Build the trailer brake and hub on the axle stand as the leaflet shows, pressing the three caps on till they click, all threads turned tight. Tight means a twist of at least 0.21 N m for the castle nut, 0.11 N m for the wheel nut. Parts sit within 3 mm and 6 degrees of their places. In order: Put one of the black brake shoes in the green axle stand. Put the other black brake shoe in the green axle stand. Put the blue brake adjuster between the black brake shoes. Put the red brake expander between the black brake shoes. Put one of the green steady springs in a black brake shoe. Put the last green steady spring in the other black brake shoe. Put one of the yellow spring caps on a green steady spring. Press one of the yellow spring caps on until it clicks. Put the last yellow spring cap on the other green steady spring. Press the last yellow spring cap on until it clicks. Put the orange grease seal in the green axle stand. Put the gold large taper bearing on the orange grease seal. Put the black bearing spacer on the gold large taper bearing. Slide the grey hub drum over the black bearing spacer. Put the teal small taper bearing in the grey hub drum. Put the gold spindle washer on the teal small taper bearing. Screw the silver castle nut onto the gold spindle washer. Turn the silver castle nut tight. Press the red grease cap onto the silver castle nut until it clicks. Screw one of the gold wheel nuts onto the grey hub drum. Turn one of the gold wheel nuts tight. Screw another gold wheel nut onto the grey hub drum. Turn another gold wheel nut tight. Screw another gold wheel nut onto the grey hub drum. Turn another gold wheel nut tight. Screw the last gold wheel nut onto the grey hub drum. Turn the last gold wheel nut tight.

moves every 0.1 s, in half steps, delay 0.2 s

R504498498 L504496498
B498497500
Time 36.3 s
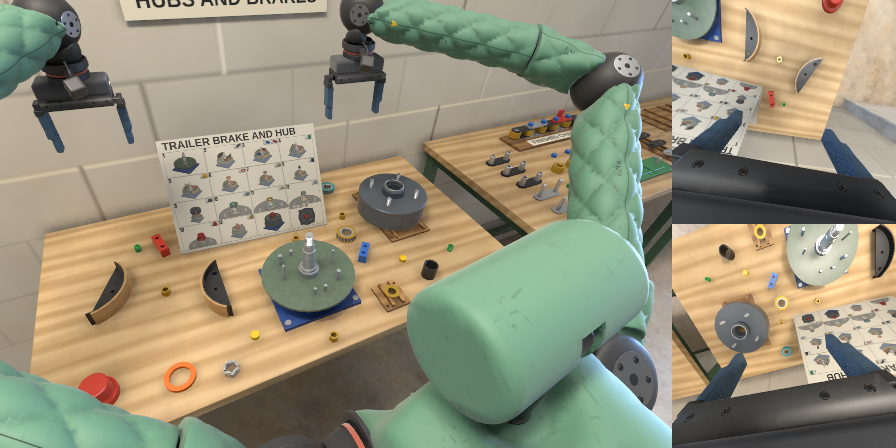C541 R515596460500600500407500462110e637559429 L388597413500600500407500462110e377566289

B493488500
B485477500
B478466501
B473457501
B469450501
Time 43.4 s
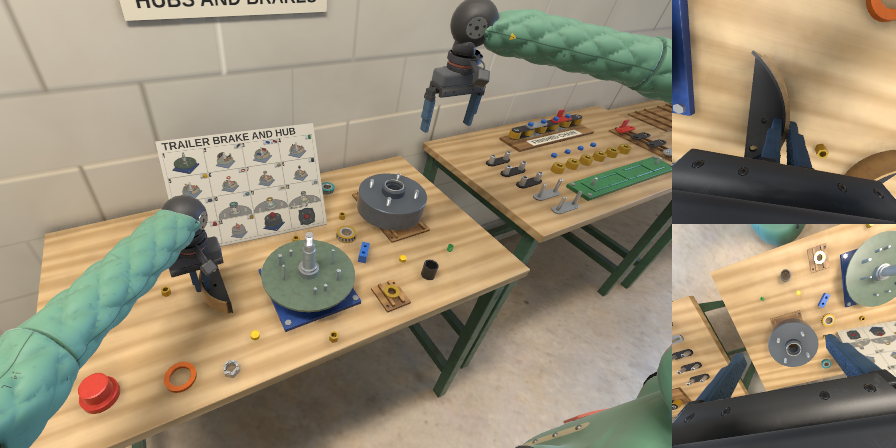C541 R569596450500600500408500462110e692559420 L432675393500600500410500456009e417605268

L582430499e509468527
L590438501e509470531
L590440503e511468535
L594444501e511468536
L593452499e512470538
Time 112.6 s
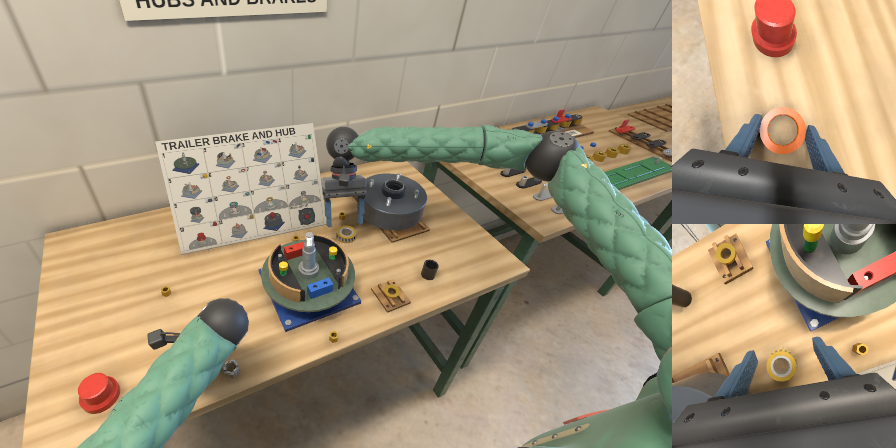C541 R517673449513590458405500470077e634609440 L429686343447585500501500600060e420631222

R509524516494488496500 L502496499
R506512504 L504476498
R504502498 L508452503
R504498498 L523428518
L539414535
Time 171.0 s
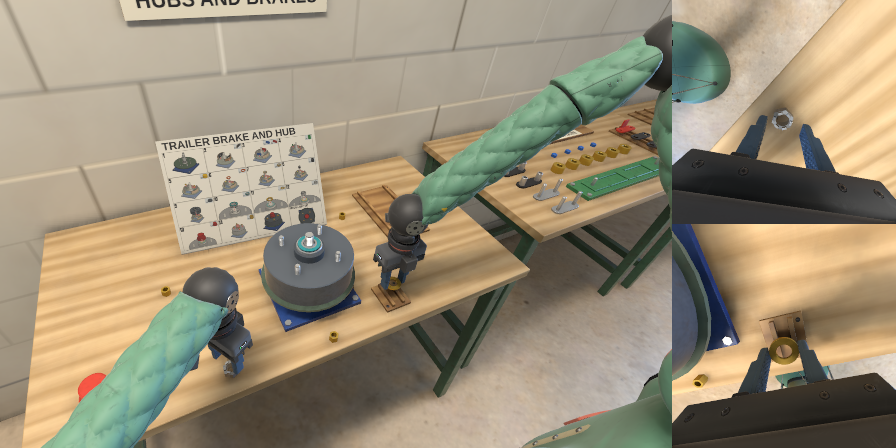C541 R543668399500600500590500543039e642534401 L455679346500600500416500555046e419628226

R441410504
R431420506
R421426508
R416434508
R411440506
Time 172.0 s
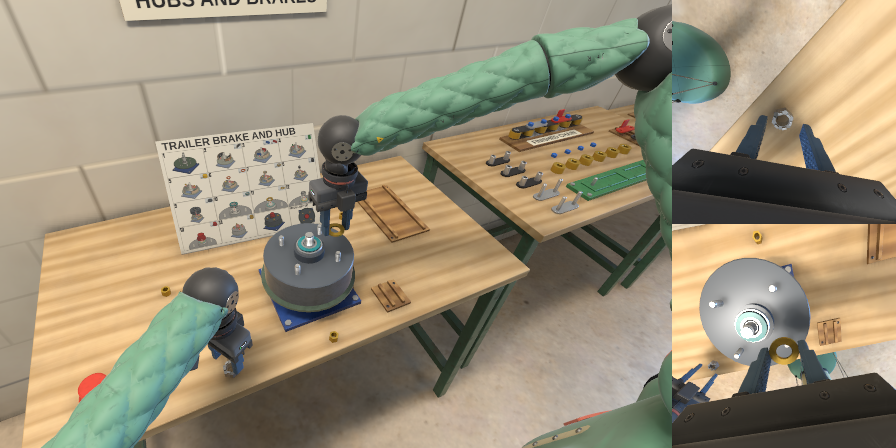C541 R502635403501600500590500543039e620535394 L455679346500600500416500555046e419628226

R466522502
R489522500
R502514499
hold
R504500498
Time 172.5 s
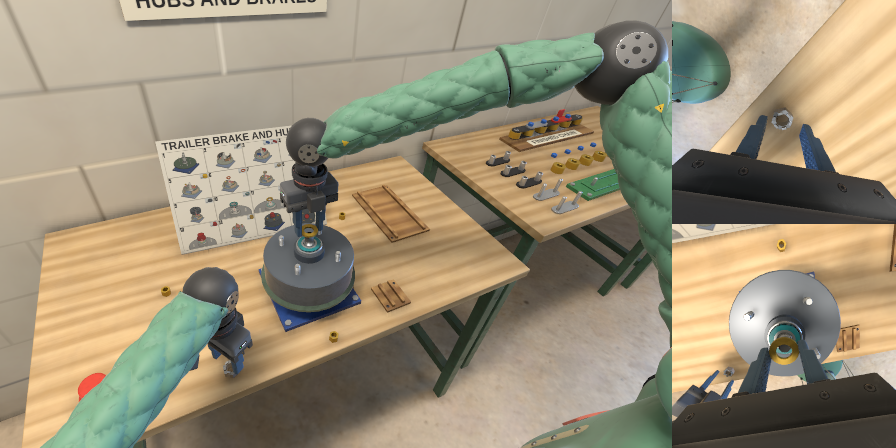C541 R492640404500600500590500543039e612540395 L455679346500600500416500555046e419628226

hold
hold
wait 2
R504498500
R504502500
R504506500
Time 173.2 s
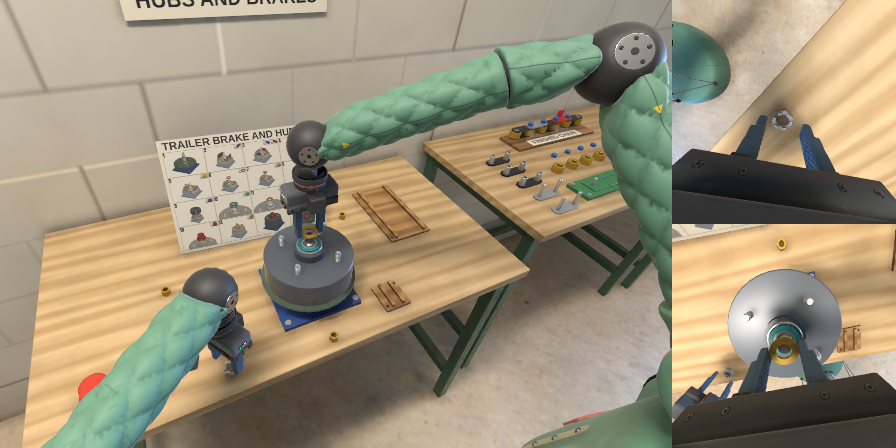C541 R492641404500600500590500543039e612540395 L455679346500600500416500555046e419628226

R504508498
R504508498
R502508499
R502508499
R504508498
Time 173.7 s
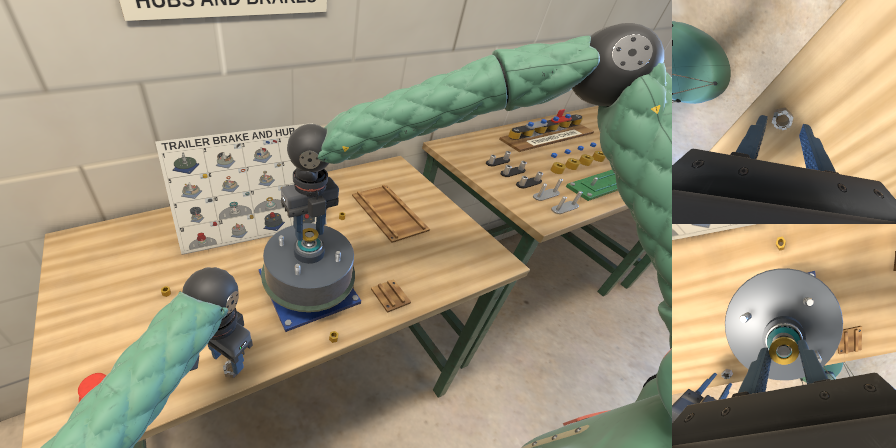C541 R493643404500600500590500543039e611541396 L455679346500600500416500555046e419628226

R504508498
R504508498
R502508499
R502508499e480512500
R502508499
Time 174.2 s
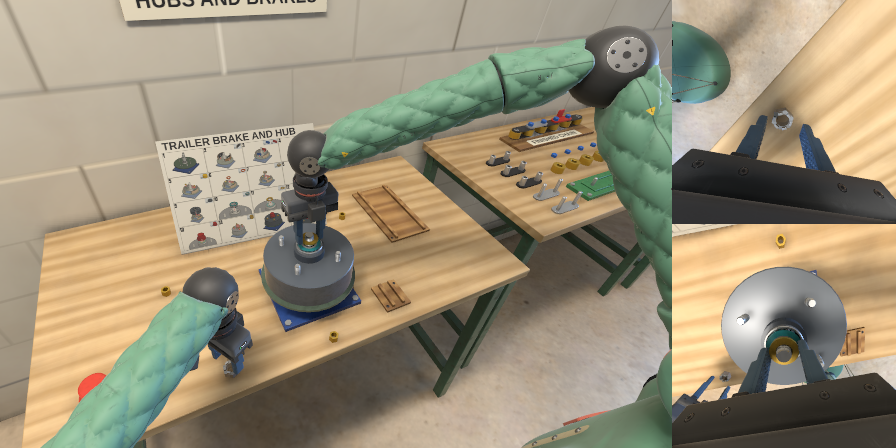C541 R493646404500600500590500543039e610542396 L455679346500600500416500555046e419628226

R504506498
R504504498
hold
hold
R502498499500500500510 L504508500500506500500
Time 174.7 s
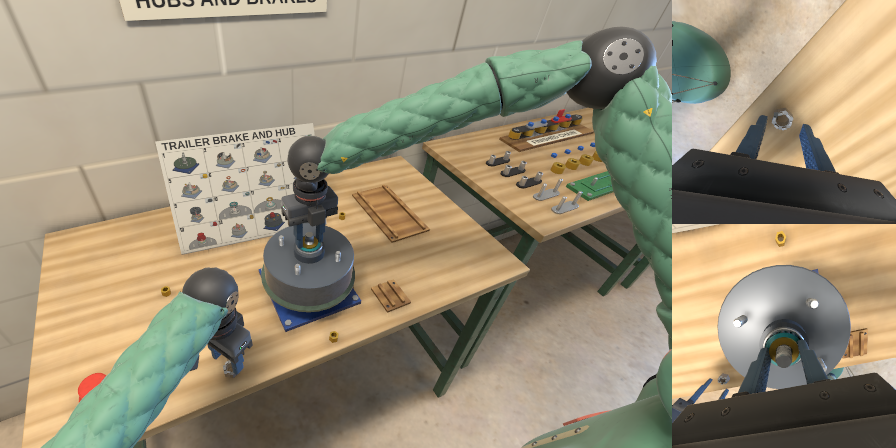C541 R493648404500600500590500543039e610542396 L455679346500600500416500555046e419628226

R502498499500500500508 L505518502500512500500
L504528500500510500500
L504530498500506500500
L504522498
L504512500
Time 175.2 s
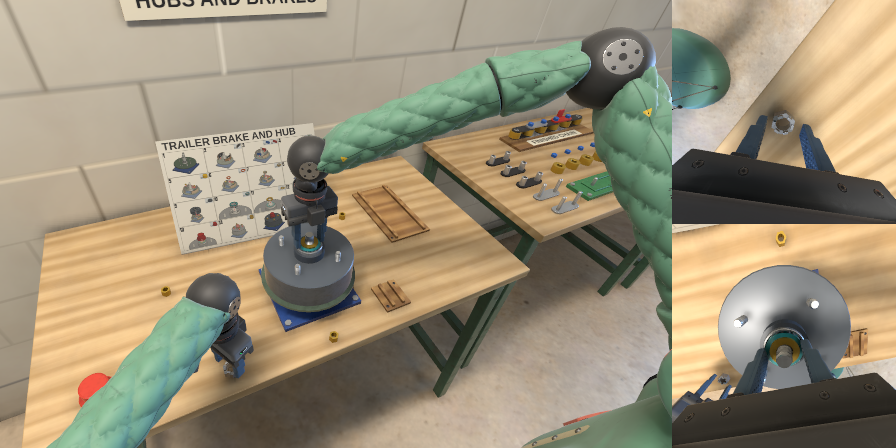C541 R492648404500600500590500543047e609542396 L455685347500600500420500560046e419629226

R504488498 L503504501
R504474498 L502500499500500500460
R504458498 L502498499500500500460
R504448505 L504496498501500502460
R516462537 L504496498501500502460
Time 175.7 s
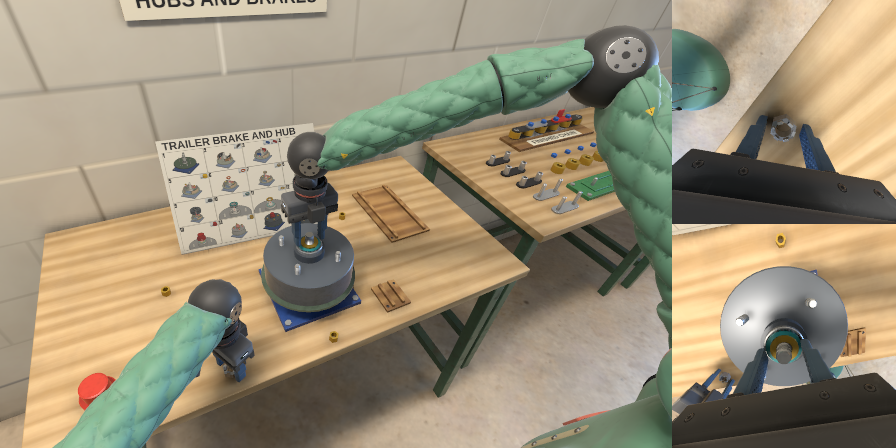C541 R493643404500600500590500543047e611541395 L455688347500600500420500560032e419629226

R526488571500500500488 L502496499500500500490
R533514592 L503496501500500500490
R532530595 L503496501500500500490
R531540593500492500500e505548546
R532542591500482500500 L501494497
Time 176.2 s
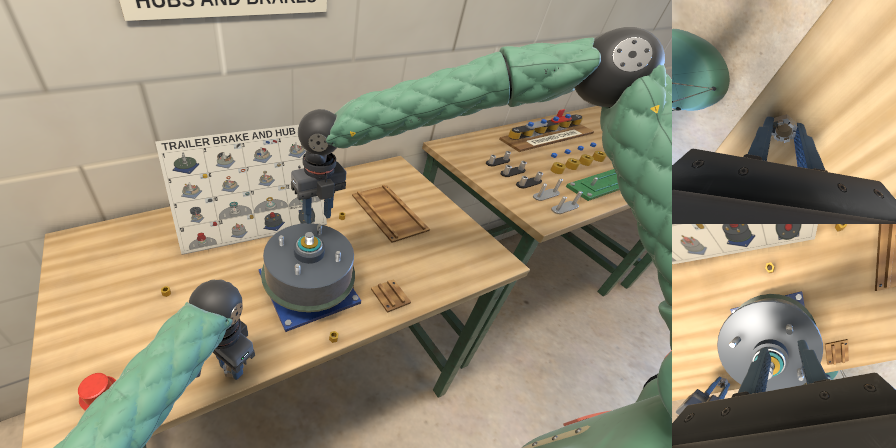C541 R498643422500600500590500543035e617545403 L455687347500600500420500560029e419629227

R531542582503462501500 L504476498
R529540577503446501500 L509456505
R526538571500438500500 L519436524
R525538568500436500500e507572551 L532422545
R523536564500436500500e504566544 L541418561
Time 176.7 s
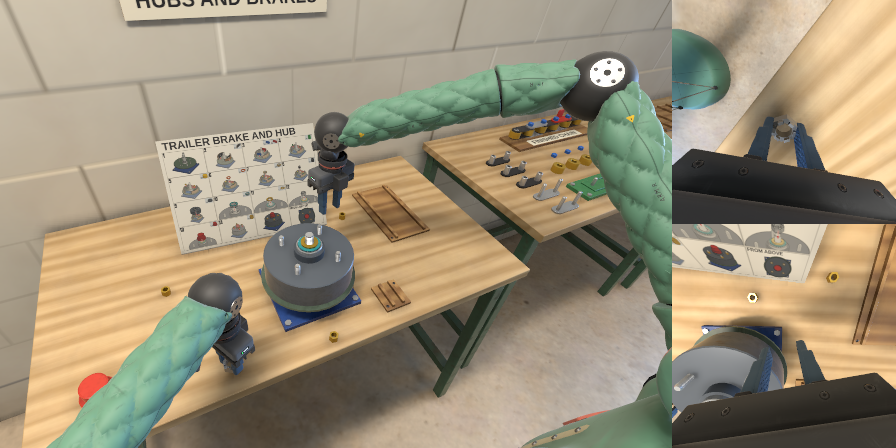C541 R506656446500600500564500577035e624559416 L458678350500600501420500560029e418627229

R523536560501438502500e504564540 L546422567
R523538558501436502500 L550424570e492434599
R523538558500436500500 L550426572
R521538559502438499500 L550430572
R521544559502438499500 L550434572500496500500
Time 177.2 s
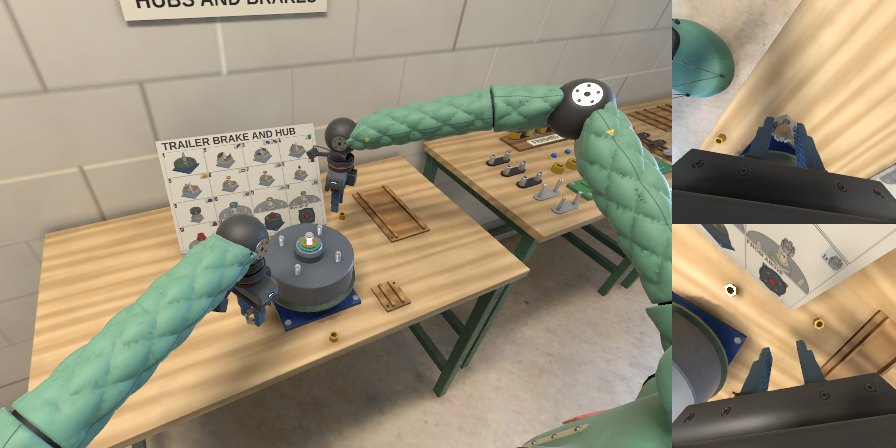C541 R511665460500600499517501599035e629573427 L468660367500600500420500560029e416611252

R520546552500446500500 L544444562500480500500
R517544545501454502500 L537452551502460499500e512454569
R512534528501466502500 L529464538502446499500
R508522514500478500500 L523470529500438500500
R504512505500490500500 L519476524500436500500
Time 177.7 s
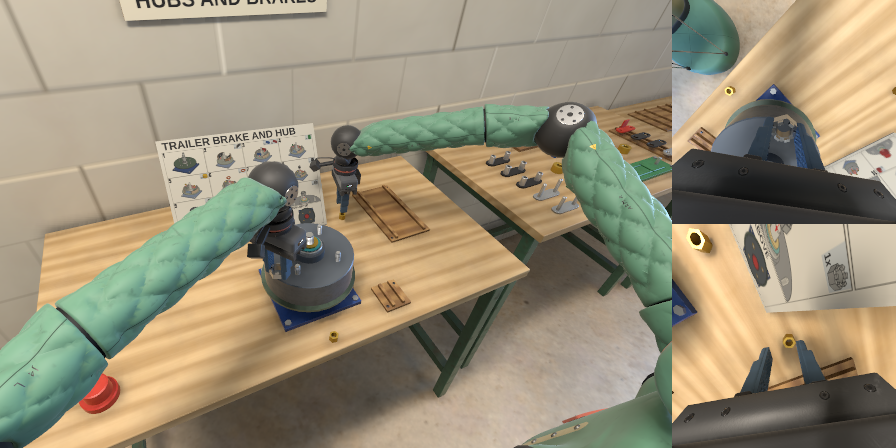C541 R515677473500600500471500596035e631586433 L479647382500600500408500538029e419598271

L518478523500436500500e509476537
L519478524500436500500e511474536
L519478524500436500500e511476536
L519478524501436502500e511478536
L518480523500434500500e512476534
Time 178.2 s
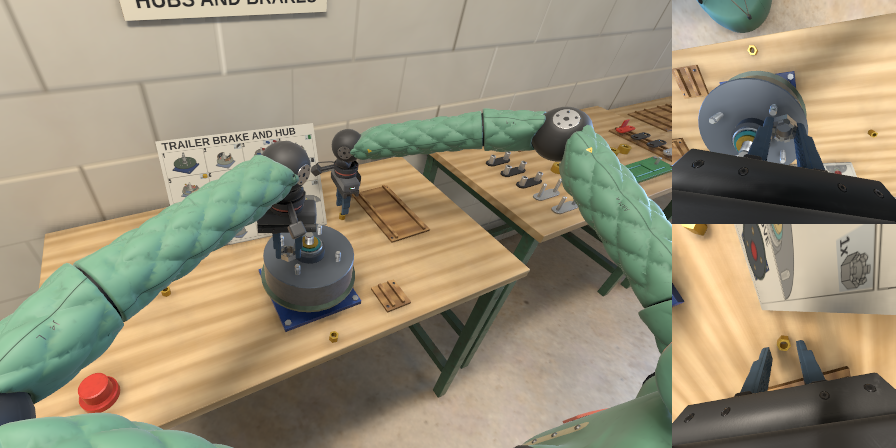C541 R515680474500600500467500594035e631588434 L483642389500600500402500480029e421591279

L518480523500436500500e514474533
L518480523502436499500
L521480524503434501500
L520482526500436500500
L521482528500436500500e520472541
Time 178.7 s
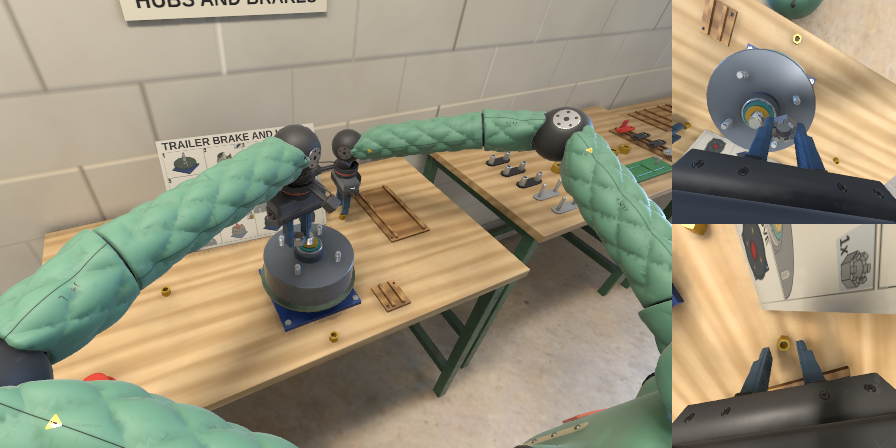C541 R515679474500600500467500594035e631588434 L487638396500600501430501429029e425584286

L522484530500436500500e522470541
L522492525500444500500e518478538
L518504521500454500500
L511516510500472500500
L505520502500488500500
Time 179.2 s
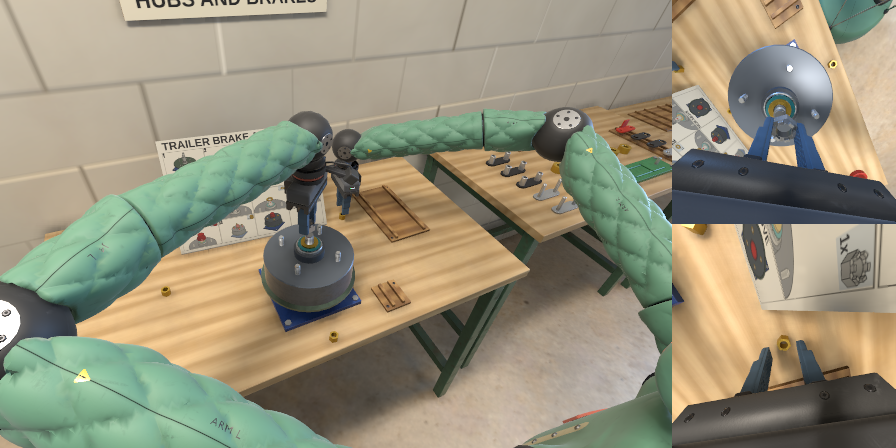C541 R515679474500600500467500594035e631588434 L492636403500600500476500403029e429577293

L504514498
L504504498
hold
hold
hold
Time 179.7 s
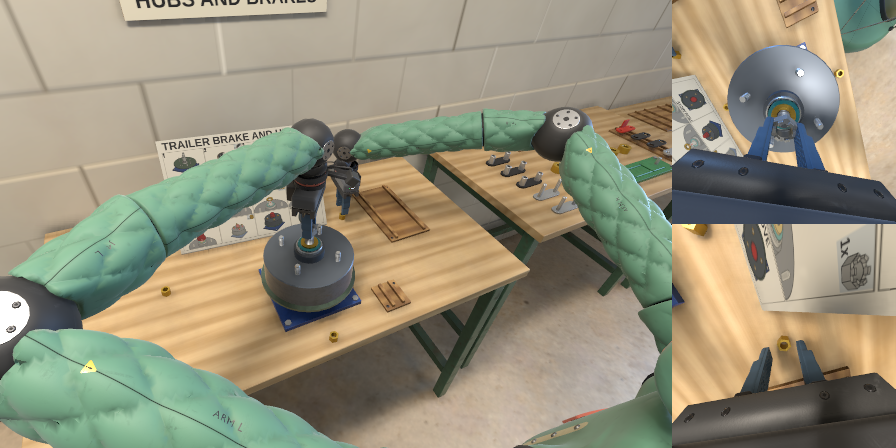C541 R515679474500600500467500594035e631588434 L492640403500600500481500402029e429578294

hold
L502500499
L503502501
L503504501
L504506498
L504508498
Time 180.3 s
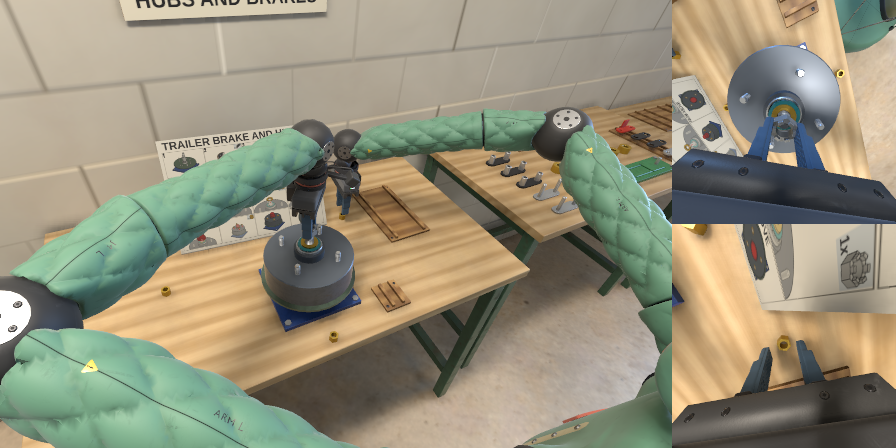C541 R515679474500600500467500594035e631588434 L492640404500600500481500402029e429579295

L502506499
L502506499
L502508499
L504508498
L504506498
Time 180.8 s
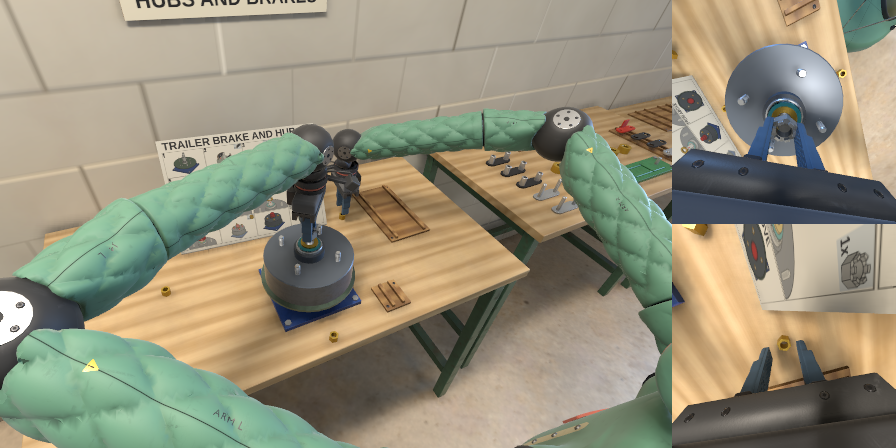C541 R515679474500600500467500594035e631588434 L492643404500600500481500402029e429580295

L504506498
L502506499
L502504499
hold
hold
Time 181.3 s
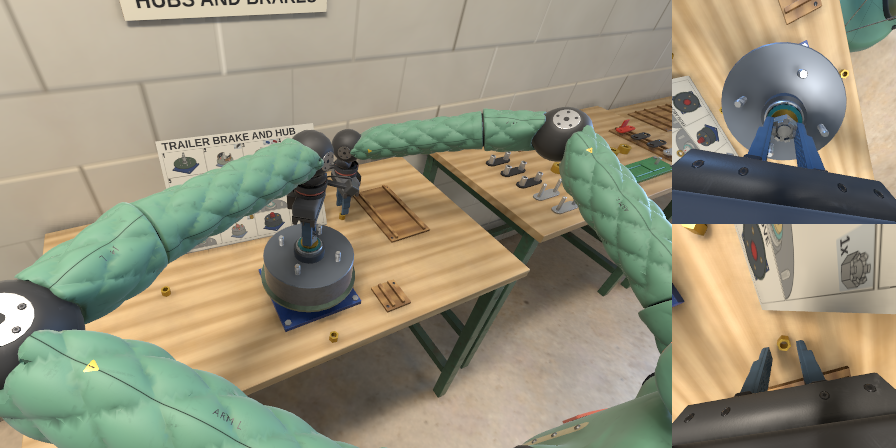C541 R515679474500600500467500594035e631588434 L492645404500600500481500402029e428581295

L503500501500544500500e499510513
L503500501500590500500
L503500501500612500500e491530515
L503500501502612499500
L502500499502614499500e495524513
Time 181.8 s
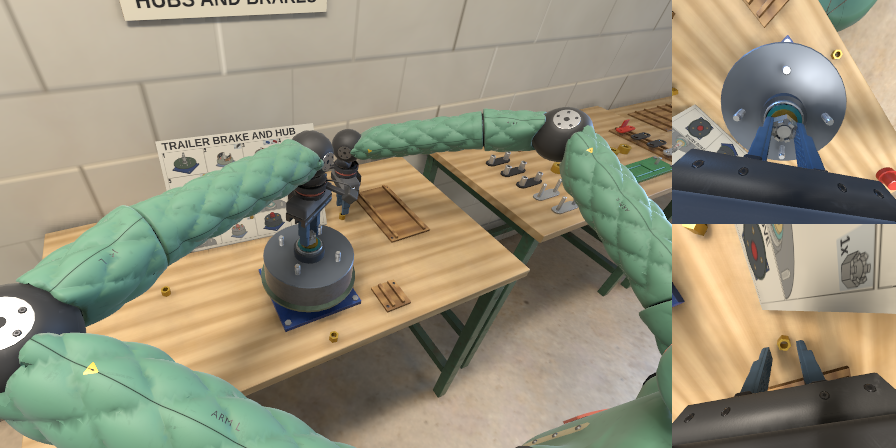C541 R515679474500600500467500594035e631588434 L492645404500600500435500424029e427584296

L502500499500616500500
L502500499500616500500
L502500499502614499500e495528513
L502500499502610499500
L502500499500612500500
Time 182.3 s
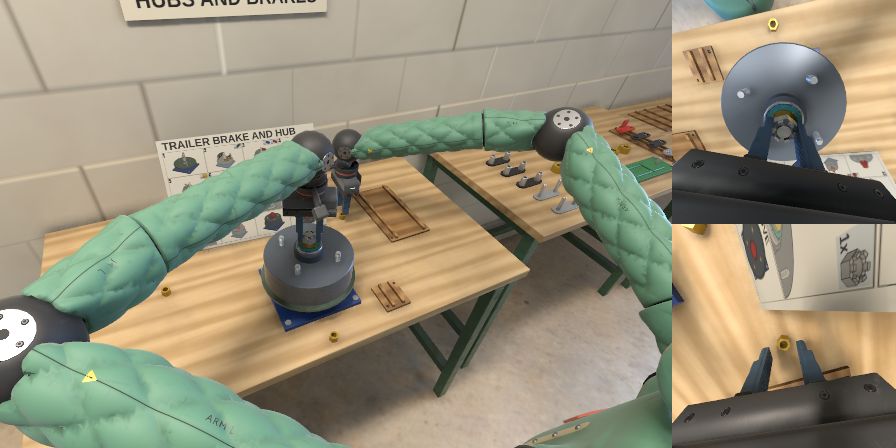C541 R515679474500600500467500594035e631588434 L492646404500600500401500516029e426589297

L502500499500614500500e495526513
L502500499502612499500
L502498499500614500500e497522514
L502498499500614500500
L502498499502612499500e497526512
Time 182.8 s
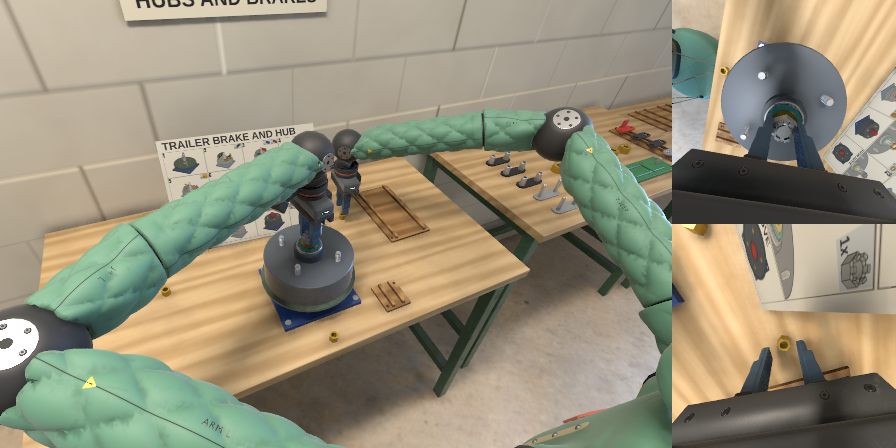C541 R515679474500600500467500594035e631588434 L493646404500600500462500592029e424594298

L500498500500610500500
L500498500500612500500e497524512
L501498502500614500500e499518513
L501498502500614500500
L501498502500614500500e499520513
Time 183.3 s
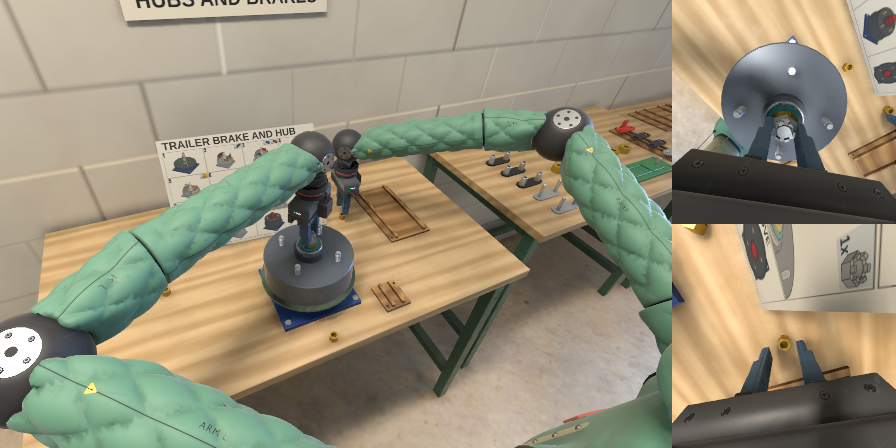C541 R515679474500600500467500594035e631588434 L493646404500600500558500581029e423599299

L501498502500614500500
L501498502500612500500e499520513
L501498502500612500500
L503498501500608500500e498520512
L503498501500570500500
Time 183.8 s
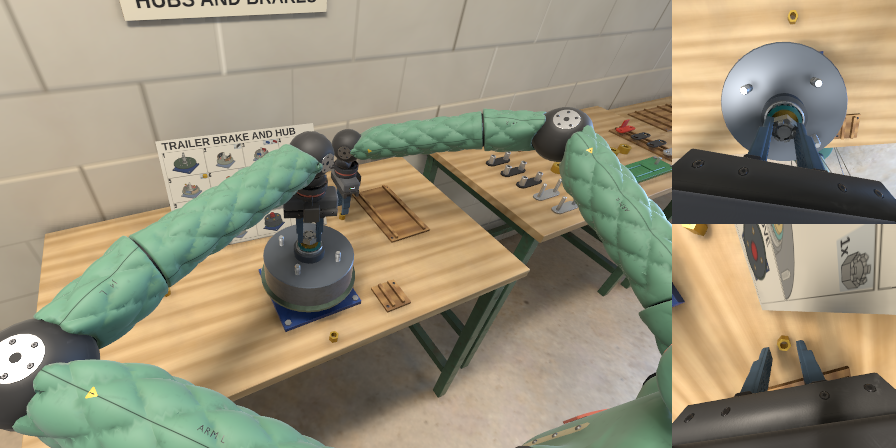C541 R515679474500600500467500594035e631588434 L492646404500600500599500483029e422603300

hold
hold
hold
L504496498
hold
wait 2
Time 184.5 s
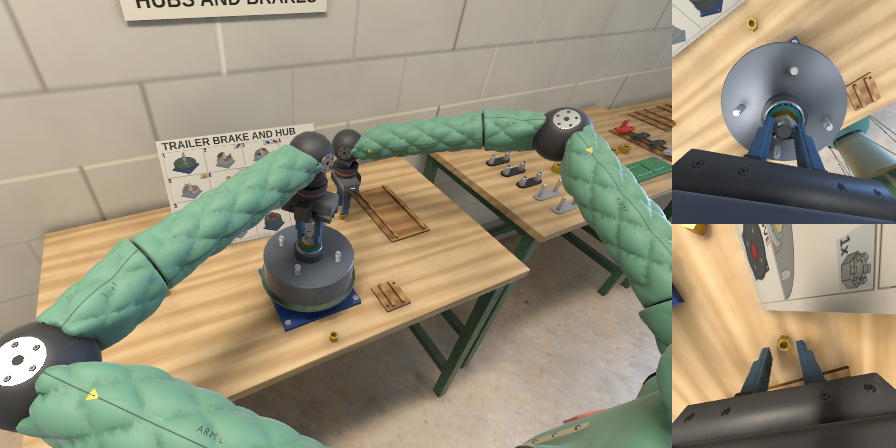C541 R515679474500600500467500594035e631588434 L492646404500600500593500463029e422604300

hold
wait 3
L502498499500460500513
L503498501500418500500e503496507
L503498501500394500500
L502498499500390500500e504488505
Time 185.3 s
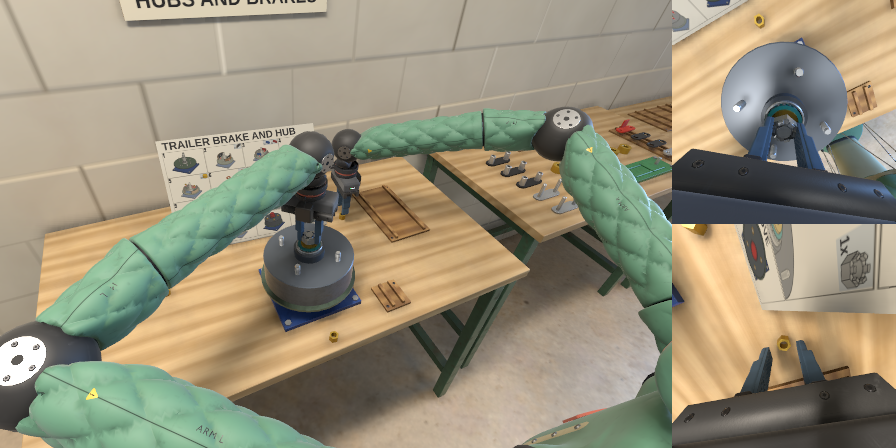C541 R515679474500600500467500594035e631588434 L492646404500600500600500491042e422603300

L502496499500388500500
L502496499500388500500e504488505
L504496498500390500500
L504496498500388500500e505488507
L504496498500388500500
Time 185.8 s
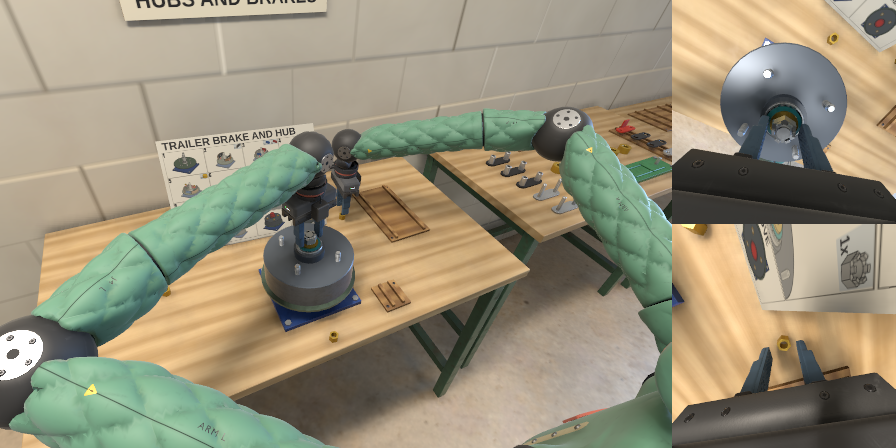C541 R515679474500600500467500594035e631588434 L492646404500600500560500580042e423599299

L502496499500388500500e504488505
L502498499500388500500
L502496499500388500500e507484506
L504496498498390501500
L504496498498390501500e506486508
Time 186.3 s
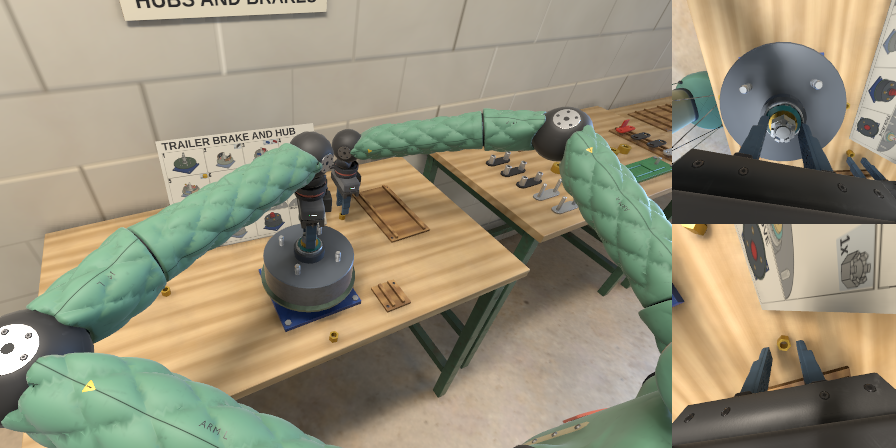C541 R515679474500600500467500594035e631588434 L492646404500600501464500593042e424595298

L502496499500388500500
L502496499500386500500e504488505
L503498497500390500500e507484506
L504496498500388500500
L504496498500390500500e508484508
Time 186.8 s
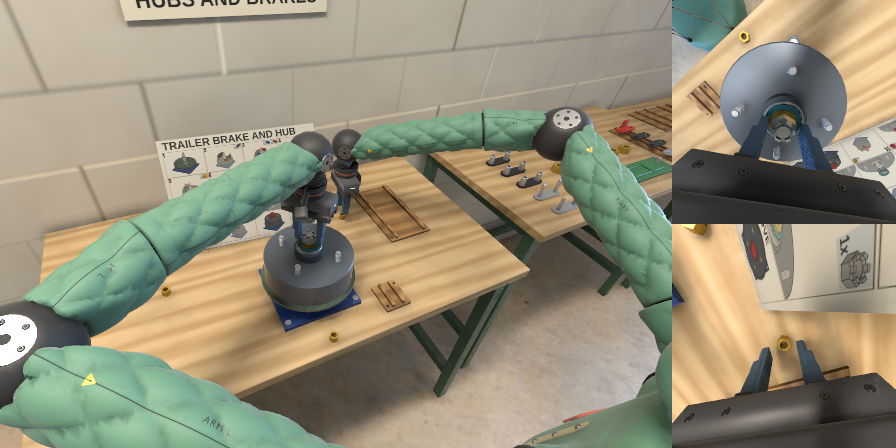C541 R515679474500600500467500594035e631588434 L492646404500600500401500517042e425590297

L502496499500386500500
L504496498500388500500e509482507
L504498498500388500500
L504496498500388500500e510480509
L502496499500390500500
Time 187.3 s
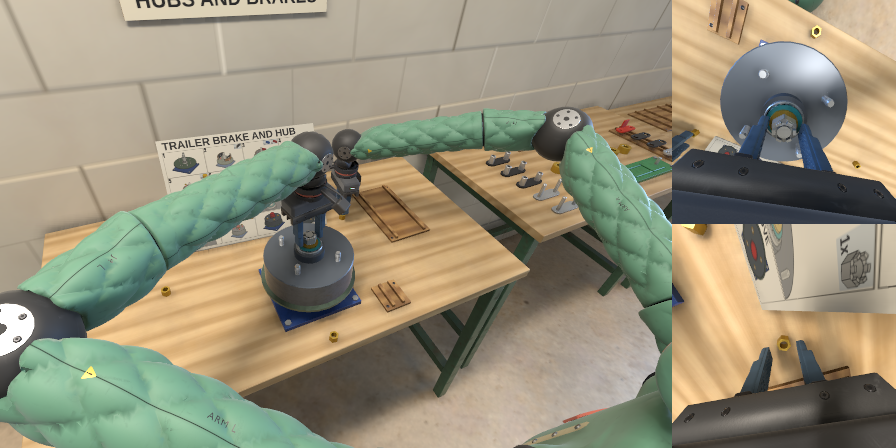C541 R515680474500600500467500594035e631588434 L493646404500600500434500425042e427584296

L502496499500392500500e510480509
L502498499500402500460
L504496498500438500460
L504496498500478500460
L503496501501498502468
